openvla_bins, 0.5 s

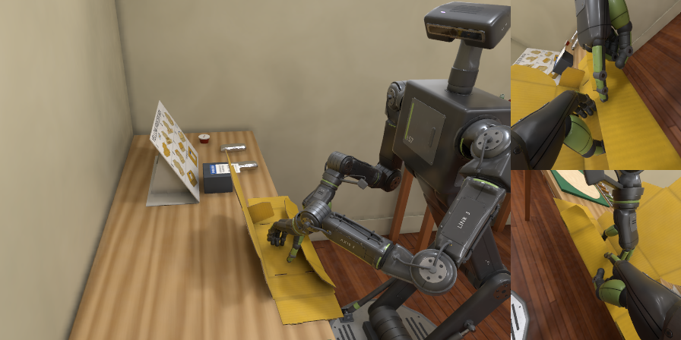R 204 188 1233, -1 88 48, -73 33 -60, 0, tips 31 81 90, 28 144 96, 5 40 64, -10 37 59, -21 38 54. L 91 243 1144, -24 88 41, 32 47 -83, 58, tips 14 -11 124, 21 -84 125, 4 -83 125, -12 -84 122, -28 -86 109. Base. Camera 1565, 2 -88 -47

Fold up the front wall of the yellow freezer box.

128 128 128 128 128 128 0 128 128 128 126 132 124 128 128 128 128 128 128 128 128 128 128 128 128 128 128 128 112 129 128 128 128 129 128 128 128 128 128 128 128 128 128 128 128 128 128
